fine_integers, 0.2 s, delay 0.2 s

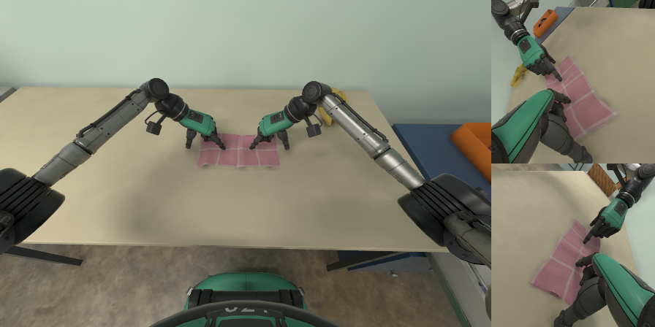R 547 -79 794, 5 -3 -100, 3 100 -3, 72, tips 15 -12 123, 15 107 123, 7 43 74, -10 40 66, -21 39 60. L 548 133 795, 4 5 -100, 1 100 5, 72, tips 15 12 123, 15 -106 124, 6 -44 74, -10 -40 66, -22 -40 59. Base. Head 0 45. Camera 147 0 1254, 59 0 -81, 0 -100 0
54707,-7859,79365,378,30934,-527,7232,1472,-1235,12289,1508,10663,12332,653,4330,7409,-998,4031,6648,-2136,3922,5964,54820,13314,79494,153,30969,729,7192,1493,1217,12301,1509,-10581,12363,602,-4369,7442,-958,-3997,6575,-2165,-3956,5939,0,0,0,13,7862

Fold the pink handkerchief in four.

54728,-7401,78993,359,30957,-717,7198,1478,-1234,12327,1579,10636,12368,655,4324,7405,-1000,4034,6664,-2078,3932,5883,54840,12799,79151,159,30988,851,7180,1500,1215,12309,1515,-10551,12389,600,-4370,7453,-961,-3989,6572,-2153,-3957,5949,-12,-6,0,18,7861
